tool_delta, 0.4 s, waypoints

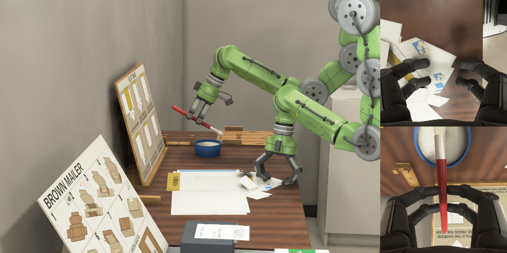R 7 501 2127, -47 88 4, -9 0 -100, 8, tips 18 -13 130, 18 11 130, -18 11 130, -18 -12 130. L 257 615 1805, -12 99 -10, 91 7 -40, 43, tips 18 29 130, 18 -30 130, -18 -30 131, -18 30 130. Base. Camera 617, 0 24 97, 100 0 0

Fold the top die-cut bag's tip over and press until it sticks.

R479429551501533501492t500508496i499486492m500484490r500517489 L500499501500500500501t500501501i500500500m500500500r500500500 B500500500
